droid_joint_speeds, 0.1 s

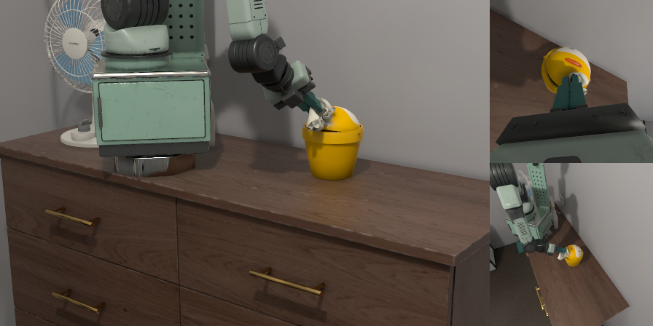R joints -36 45 3 127 85 52 -34, 178 343 167, -49 65 -59, 34 76 56, 5. Camera 1851 2 511, -96 11 -27, 12 99 -1

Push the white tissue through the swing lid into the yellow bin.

[-0.06, -0.12, -0.08, 0.06, 0.03, -0.17, 0.70, 0.98]
